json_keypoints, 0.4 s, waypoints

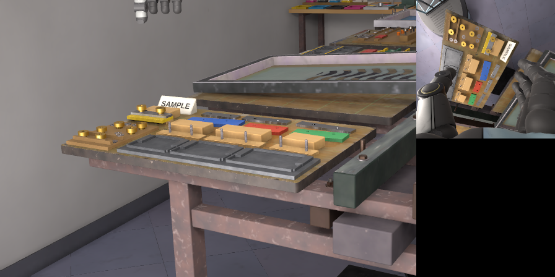R 548 321 276, -1 1 -100, 49 87 1, 133, tips 0 -79 178, 30 78 179, 0 78 179, -30 78 179. Base. Camera 295 -1281 431, 21 94 -28, 97 -24 -6
{"arm": {"points": [548.7, 319.4, 396.2, 510.4, 254.1, 275.7, 585.3, 387.5, 276.8], "thumb": [0.0, -78.9, 177.8], "index": [30.3, 77.5, 179.2], "middle": [0.0, 77.5, 179.2], "ring": [-30.3, 77.5, 179.2]}, "base": [0.0, 0.0, 0.000]}

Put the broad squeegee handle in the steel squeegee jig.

{"arm": {"points": [615.0, 222.7, 386.9, 551.4, 198.8, 266.8, 678.0, 249.1, 267.1], "thumb": [0.0, -63.9, 179.7], "index": [30.3, 69.4, 180.4], "middle": [0.0, 69.4, 180.4], "ring": [-30.3, 69.5, 180.4]}, "base": [0.1, 0.0, 0.000]}
